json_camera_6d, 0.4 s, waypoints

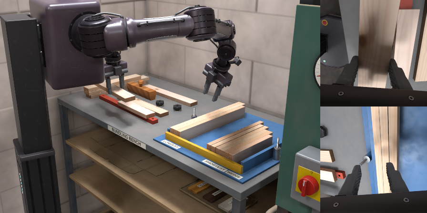R 201 -48 1606, -22 78 58, 62 57 -54, 43. L -193 -73 1755, 5 92 38, 83 -25 50, 49. Base. Camera 685, -1 -93 -36
{"right": {"position": [0.201, -0.048, 1.606], "rotation": [0.755, -0.244, 0.609, 0.619, 0.573, -0.537], "gripper": 0.043}, "left": {"position": [-0.193, -0.073, 1.755], "rotation": [-0.554, -0.291, 0.780, 0.831, -0.250, 0.497], "gripper": 0.049}, "base": [0.000, 0.000, 0.000]}

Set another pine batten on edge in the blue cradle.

{"right": {"position": [0.171, -0.064, 1.621], "rotation": [0.755, -0.243, 0.610, 0.584, 0.672, -0.455], "gripper": 0.043}, "left": {"position": [-0.123, -0.080, 1.742], "rotation": [-0.222, -0.342, 0.913, 0.946, -0.303, 0.117], "gripper": 0.040}, "base": [0.000, 0.000, -0.001]}
